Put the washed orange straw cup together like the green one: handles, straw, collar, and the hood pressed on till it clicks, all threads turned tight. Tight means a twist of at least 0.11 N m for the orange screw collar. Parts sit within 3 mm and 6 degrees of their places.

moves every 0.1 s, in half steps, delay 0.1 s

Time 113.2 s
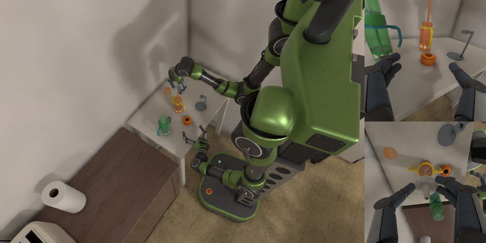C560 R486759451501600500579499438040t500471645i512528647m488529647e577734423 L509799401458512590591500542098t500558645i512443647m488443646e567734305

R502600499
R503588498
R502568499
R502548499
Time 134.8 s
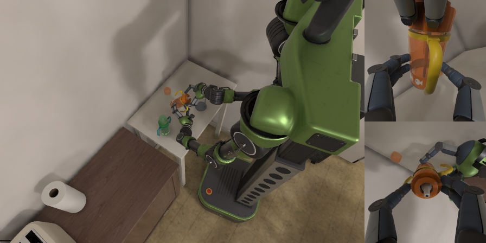C560 R501768441435575514511527404058t500462645i512538646m488538647e626731421 L488785442464470588570553547055t500536645i512464646m488464647e536733336

Rt500505500i500495500m500495500
R502498499496504500500t500500501i500501500m500495500
R502500499482520504500t500501500i500499500m500499500
R502500499463542509500t500506499i500495499m500496499
R502500499442568512500t500511498i500492499m500493499
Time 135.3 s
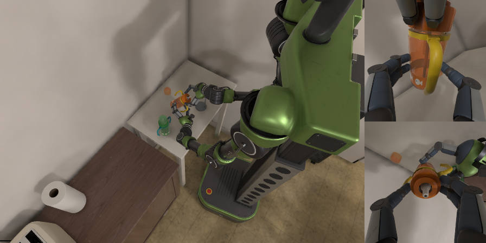C560 R501768441435575513509525403055t500463646i512537647m488534647e625731420 L488785442464470588570553547055t500536645i512464646m488464647e536733336

R501500497425586516500t500512498i500491499m500492499
R501500497414598518500i500490499m500491498 Lt500476495i500520495m500520496
R501498497410602518500t500511498
R501498497409604516500
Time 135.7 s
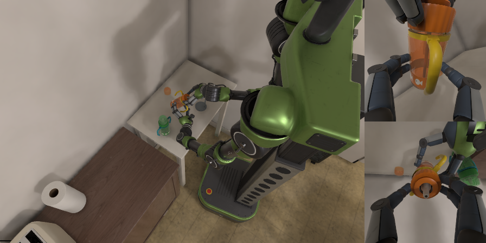C560 R501768441434574513469489406052t500466645i512536646m488534647e618733420 L488785442464470588570553547055t500536645i512464646m488464647e536733336

R501498497407604517500
R501498497407604517500
R501498497407604517500
R499498498408604519500
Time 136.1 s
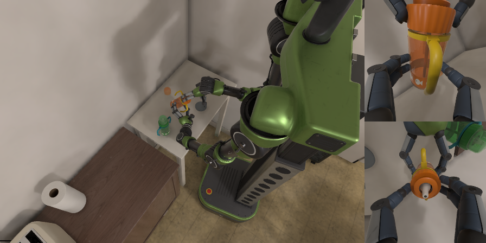C560 R502768441435575514430447452052t500466645i512535646m488534646e610735418 L488785442464470588571553547055t500536645i512463646m488464647e536733336

R499498498408604519500
R500498500408604519500
R502498499407604520500
R501498497407604520500
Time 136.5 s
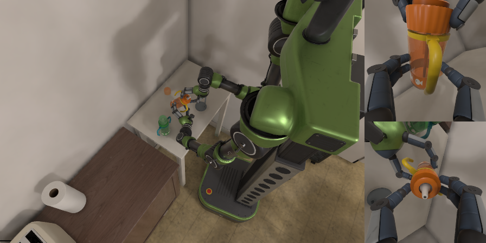C560 R501768441435575514429434525052t500465645i512535646m488533646e606735416 L488785442464470588571553547055t500535645i512463646m488463647e536733336

R501498497407604520500
R501498497408604519500
R501498497408604519500
R501496497408604519500
